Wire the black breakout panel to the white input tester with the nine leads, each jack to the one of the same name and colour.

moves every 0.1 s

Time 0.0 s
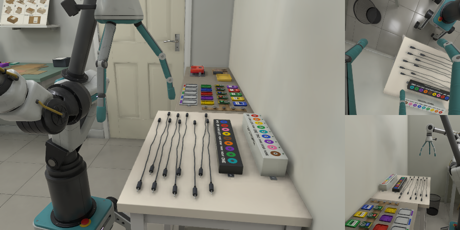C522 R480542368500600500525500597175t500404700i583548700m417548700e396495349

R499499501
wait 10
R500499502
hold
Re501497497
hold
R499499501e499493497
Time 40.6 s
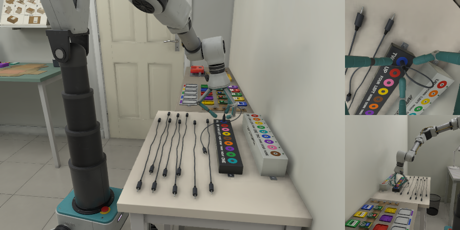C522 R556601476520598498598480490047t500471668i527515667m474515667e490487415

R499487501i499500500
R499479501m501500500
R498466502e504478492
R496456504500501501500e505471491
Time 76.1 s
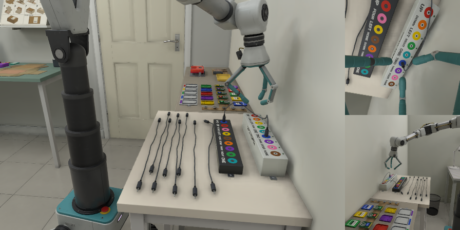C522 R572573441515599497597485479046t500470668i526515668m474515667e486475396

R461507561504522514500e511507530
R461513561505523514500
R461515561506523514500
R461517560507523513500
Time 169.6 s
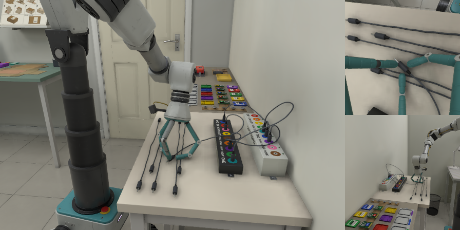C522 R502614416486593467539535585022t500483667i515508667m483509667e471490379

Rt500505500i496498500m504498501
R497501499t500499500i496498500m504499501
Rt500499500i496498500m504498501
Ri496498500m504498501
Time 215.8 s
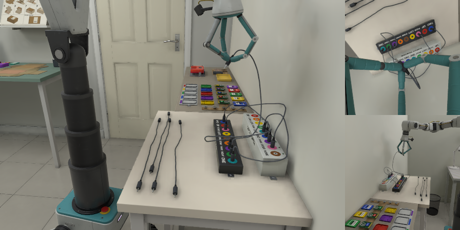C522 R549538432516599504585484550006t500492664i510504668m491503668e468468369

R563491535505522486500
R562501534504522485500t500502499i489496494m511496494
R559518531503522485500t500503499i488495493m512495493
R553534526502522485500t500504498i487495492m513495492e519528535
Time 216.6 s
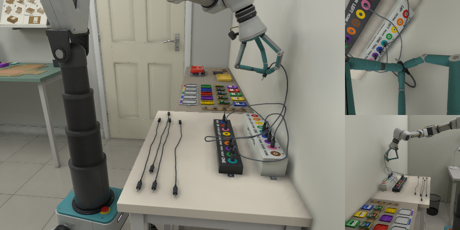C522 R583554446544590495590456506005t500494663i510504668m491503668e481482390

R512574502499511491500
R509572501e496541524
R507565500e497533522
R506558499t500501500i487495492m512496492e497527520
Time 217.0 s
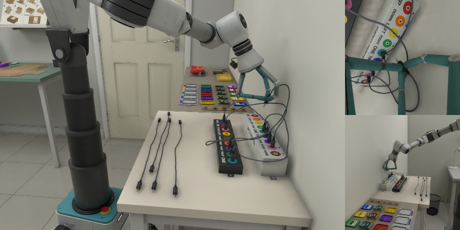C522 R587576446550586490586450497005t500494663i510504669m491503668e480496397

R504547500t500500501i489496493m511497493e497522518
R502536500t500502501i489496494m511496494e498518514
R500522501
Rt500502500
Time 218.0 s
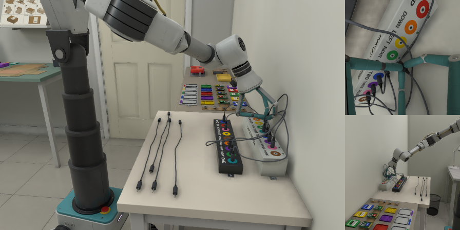C522 R588590445550586490586449498005t500494664i510504669m491503669e479502402

R496497501503502499500
R495498501503502499500
R495501501
R496503501
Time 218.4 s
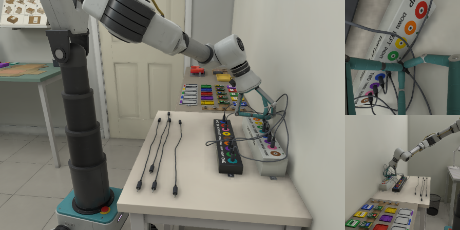C522 R587590445551586491585448495005t500494664i510504669m491503669e478503401

R497505501
R498505501
R498505501
R498504501
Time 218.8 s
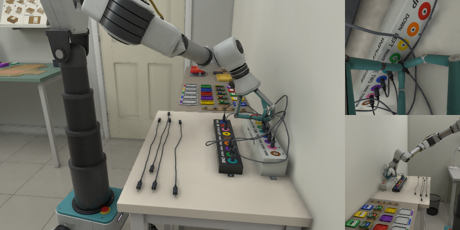C522 R587592445551586492586448494005t500494664i510504669m491503669e478504401

R498503501
R498503501
R497503501
R496502502
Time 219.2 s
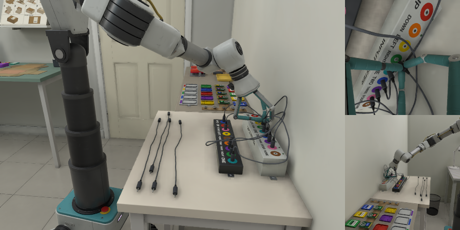C522 R586593445551586492585448494005t500494664i510504669m491503669e477505401

R495500502500501501500
R494499501502501508500t500503499i487495492m513495492
R495498501504502515500i486494492m514494492
R497498501505502521500t500504498i485493491m515493491
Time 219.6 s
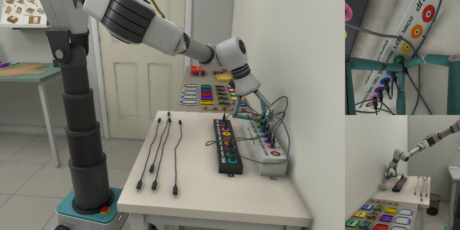C522 R585594445544590493589456492005t500494664i511504669m491503669e478504402

R499498503506501523500t500501499i488495493m512496493
R498499504505501518500
R497501504t500503499i487495493m513495493
R496504503t500504498i485495492m514494492
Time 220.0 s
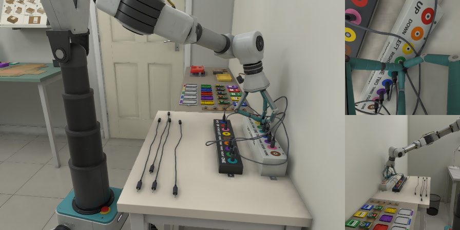C522 R583594446527596497596473489005t500494664i511503669m491503669e484499410

R496507502t500505498i484494491m515494491
R497508501
R497509502e500502505
R497508501
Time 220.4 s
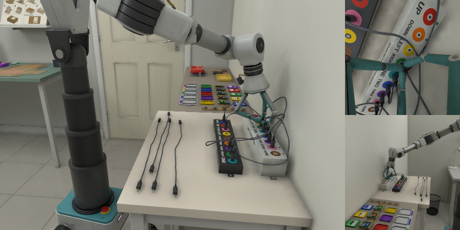C522 R583596446526597497596474489005t500495664i511503669m491505668e484500411

Rt500504498m515492491
hold
hold
hold
R500501501500500503500
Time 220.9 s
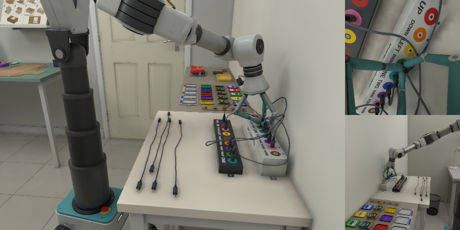C522 R583597446526597498596474489005t500495664i511503669m491505668e484499411

R501499501500500505500t500500499i488497493m510495493
R501497501500500505500t500494502i496501497m502499497
R500496501t500491504i501505499m496503499
R500493501t500491504i502506499m496504500
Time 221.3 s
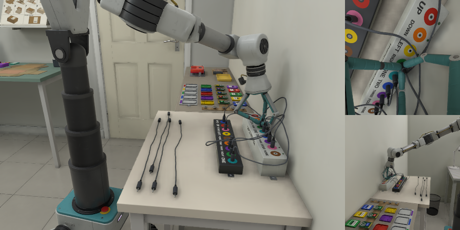C522 R583597446521598498597479489010t500489666i511503667m490505667e485498415

R500490501t500495502i503506500m496504500
R500488501m498502500
R499488501i501500500
Ri500499500m501500500
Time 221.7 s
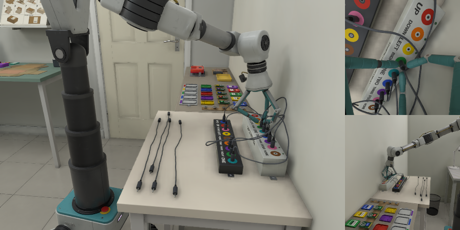C522 R583594446521598498597479489019t500484668i514509667m486508667e486497414

R499494501
hold
hold
hold
Rt500503500i498499500m502498500
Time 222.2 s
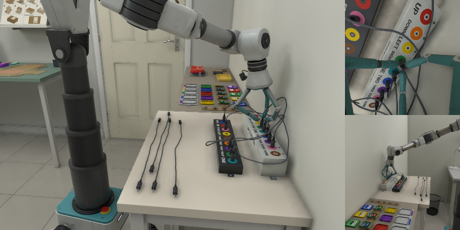C522 R583593446521598498597479489018t500484668i514508667m487508667e486497413

Rt500505500i496498500m504497500
R499498502t500505500i496498500
Rt500505500i496498500m504498500
Rt500505500i496498500m504498500
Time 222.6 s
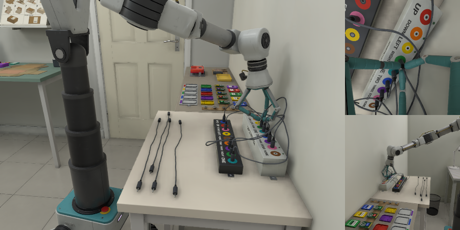C522 R583593446521598498597479489008t500490668i509506667m491505667e486497413

R498498501t500505500i496497500m504498500
Rt500505500i496497500m501500500
Rt500501499i499499499m501499499
Rt500505497i495497497m506496497
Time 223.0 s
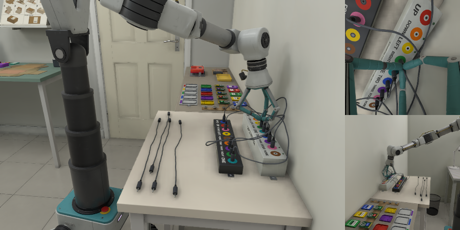C522 R583592446521598498597479489002t500494668i507504668m493505668e486497413

Rt500508494i491495494m510494494
R499499501t500508495
Ri492495495
hold
R498501501
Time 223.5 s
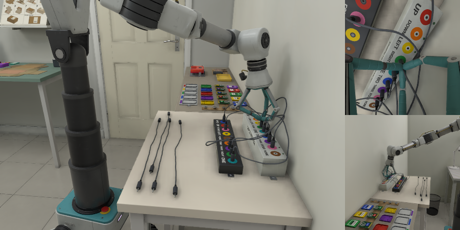C522 R583592446521598498597479489000t500495667i506504667m494504667e486497413

R498502501
R497504501
R497506501i491495495
R497508502t500508495i490494494m510494494
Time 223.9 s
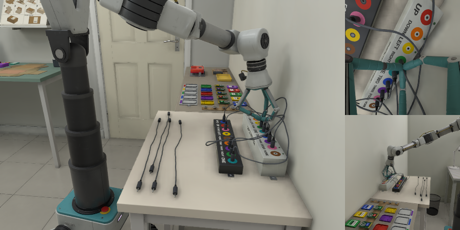C522 R583593446522598498597478489000t500495667i506504667m494504667e486497413

R497509501t500509495i489493494m511493494
R497510501t500509495i489493494m512492494
R497511501
Rm512492494
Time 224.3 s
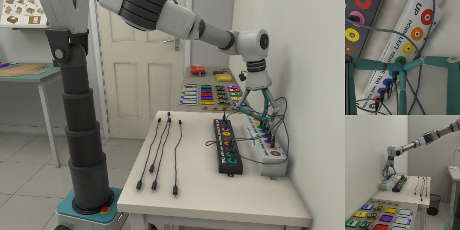C522 R583593446522598498597478489000t500496666i506505666m494505666e486497413

hold
hold
R497507502t500508496
R497505502t500500498i496497497m504496497
R497502502t500485501i509504500m491504500
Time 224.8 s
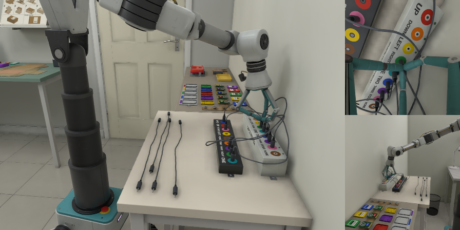C522 R583593446522598498597478489000t500496665i506505666m493505666e486497414

R496500502t500479502i519509502m482509502
R496497502t500477503i520510503m480511503
R498493501t500488501m488507501
R499492501i504502500m496502500
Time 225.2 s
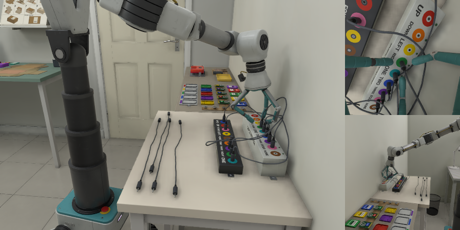C522 R582594447521598498597479489046t500471668i526514667m474515667e485498413

R499492500
R499487500
R498479500i499500500e503489492
R496467499e503484485
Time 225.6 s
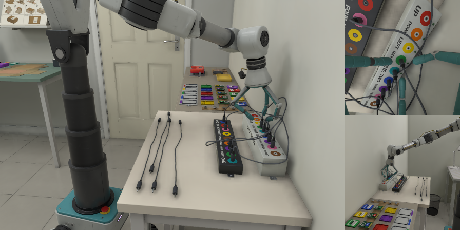C522 R582590446521598498597479489047t500470667i526515667m474515667e485496411

R493457496500499501500e500477476
R483452487500496502500
R472453477500493503500
R463464469500487505500
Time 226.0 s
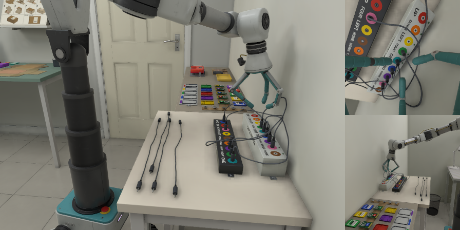C522 R579577443520598498598480492047t500470667i526515667m474515667e484489400

R458476465500482507500
R457489463499478508500
R457497463499476509500
R457503463498475509500e479492465
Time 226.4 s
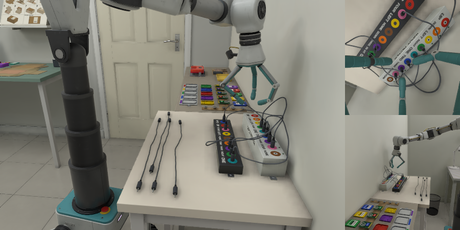C522 R565572432513599501598487513047t500470667i526515667m474515667e477486385

R457506464498475509500
R456508464497475509500
R457508463497475509500
R457508463496476509500
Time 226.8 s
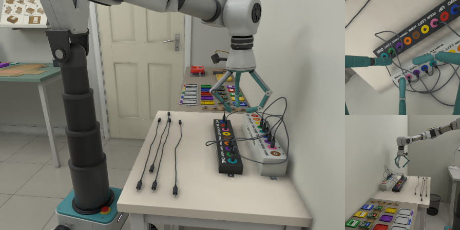C522 R552574420504600501592496539047t500470667i526515667m474515667e470484375

R457508463496476509500
R457509463495476509500
R457508463495475508500e479493478
R458509464494475507500
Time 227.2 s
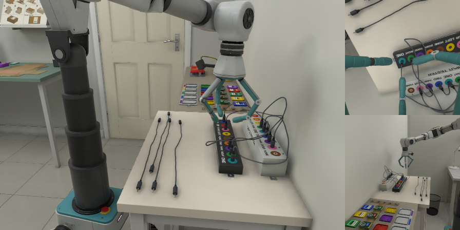C522 R538577408496600496579506561047t500470667i526515667m474515667e463483367

R458508464494475507500
R458509464493475506500
R458509464493476506500
R458512464492476506500
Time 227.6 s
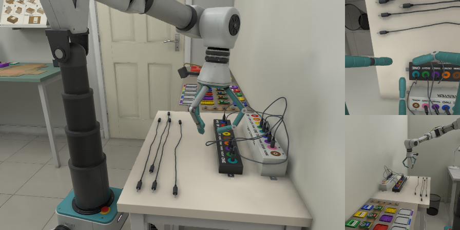C522 R525580396491599488559515579047t500470667i526515667m474515667e455481361

R459515465492476505500
R461521467492475505500
R464526469492475504500e476503486
R468533472492475503500e480506490
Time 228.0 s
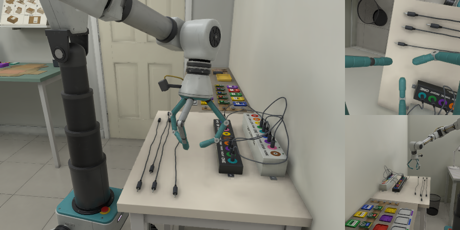C522 R513586384491597477536524590047t500470667i526515667m474515667e448481355

R472539476491476502500
R479544483492477502500
R485546489492478501500
R492543494494483501500
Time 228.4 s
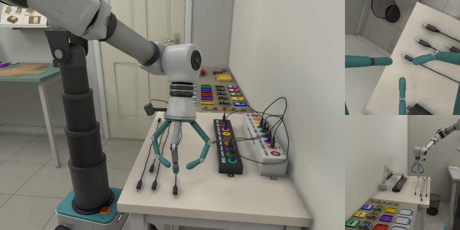C522 R506599377496594467512533594047t500470667i526515667m474515667e444485355

R496537498496488500500
R498524500
hold
hold
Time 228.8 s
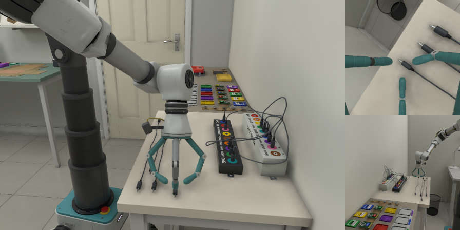C522 R505609376499593464502536593047t500470667i526515667m474515667e445490357

hold
hold
hold
R500504503t500505500i496498500m504498500
R500509504500501500500
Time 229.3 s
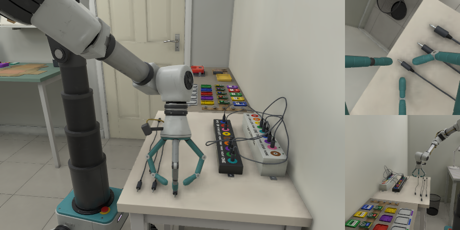C522 R505609376499593464502536593045t500472667i525514667m475515667e445491357

R500513505t500505500i496498500m504498500
R500512504t500505500i496497500m504498500
R500509502500501499500t500505500i496497500m504498500
Rt500505500i496498500m504498500
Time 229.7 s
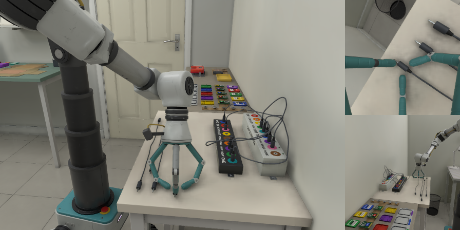C522 R506613377499593464503536593031t500479667i519511667m480512667e446493359

R499502500t500505500i496498500m504498500
R498501499t500505500i496498500m504498500
R498501498t500505500i496498501m504498501
R499501498t500499500i496498501m504498501
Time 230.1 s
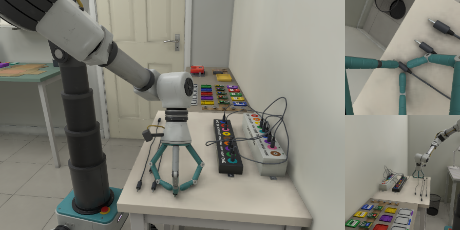C522 R506614376499593464504536593019t500485667i514508667m485509667e446493359

Rt500498500i496498501m504498501
Ri496498500m504498500
Ri496498500m504498500
R499500500i500500501m500500501
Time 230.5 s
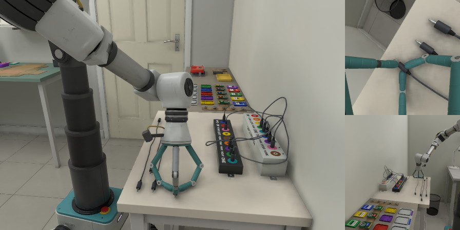C522 R506614376499593464504536593015t500483667i510506667m489506667e445493358

R498497500t500504498i497499498m503499498
R498493500t500507496i492496496m507496496
R499487500t500509495i489494494m511494494e500491496
R499481501
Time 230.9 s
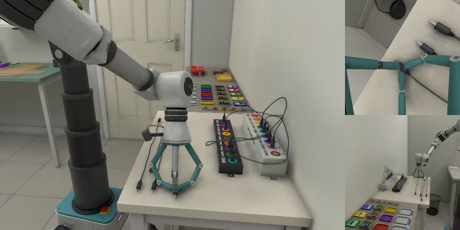C522 R506613376499593464504536593008t500489664i509503666m490504666e445493358

R499476501t500503499i489497494
R499475501t500501501i489497493m511497494
R500480501
R500487501t500500502i488497493
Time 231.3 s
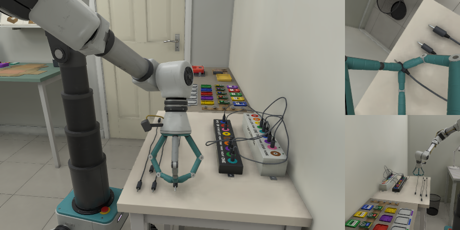C522 R506606376499593464504536593007t500491663i510503667m490504666e444489356

hold
Ri488498492
Rm512498493
hold
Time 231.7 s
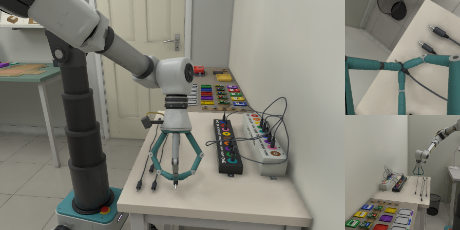C522 R506605376499593464504536593007t500491664i509503667m490504666e444488356

hold
R499490509502504500500i488498492
R500481516506509500500i487498492
R502473524510515499500
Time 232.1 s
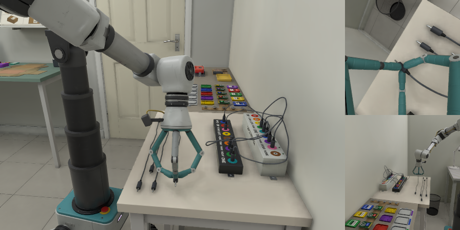C522 R506603378498594466507534594007t500491664i510504667m490505666e444487355

R505471529512519498500t500500501
R508472532514521497500i487499492
R511474534514522497500t500499501m512498493
R515477535514522496500
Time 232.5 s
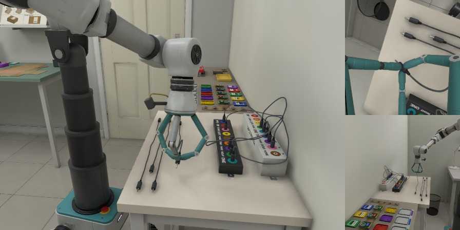C522 R508595387495598480527521594007t500491664i509504667m490505666e443485354

R517480536514522495500e502496500
R520483537514522494500e501498500
R521485537514522492500e500500500
R522488537514522492500
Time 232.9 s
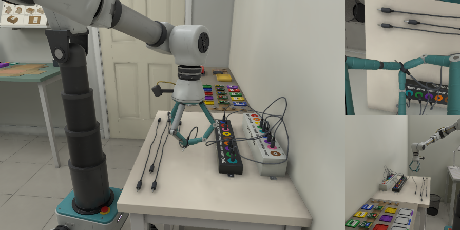C522 R514590399498600495549505587008t500489665i509504666m490505666e444484355

R524490537513522491500
R525492537512523490500
R526493537512523490500
R526494536511523489500
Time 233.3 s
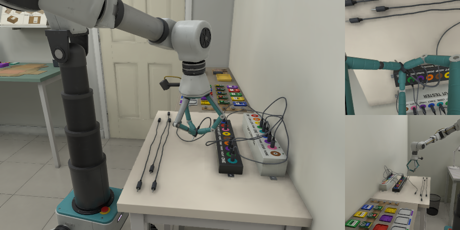C522 R522587411508599508569489572008t500489665i509504666m490505666e445487356

R527494536510522488500
R526495536509522487500t500500501
R527495536508522486500i487499492
R527495537508522486500e501522510
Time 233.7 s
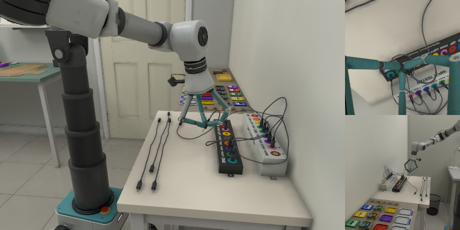C522 R532586422524596514581473552009t500489666i509505666m490505666e445492358

R527496537507522486500e503525514
R527496537507522485500m512498493e504528517
R527497537506522485500
R527500537505523484500
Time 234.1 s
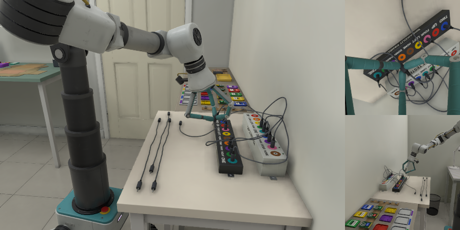C522 R542585433541591513586458530009t500489666i509505666m490505666e447501363

R528502537504523484500
R527507536503523484500
R526511534502522484500
R523519530500521485500e505543545
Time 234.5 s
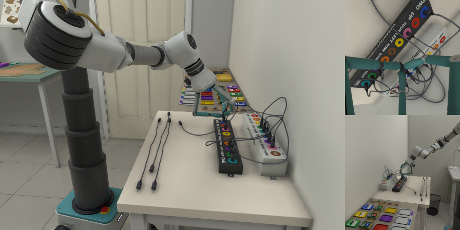C522 R552586443556582504582443507009t500489666i509505666m490505666e450514375

R519527525500519486500e503540545
R512530518499514489500e500531536
R506528511
R502519505500504496500
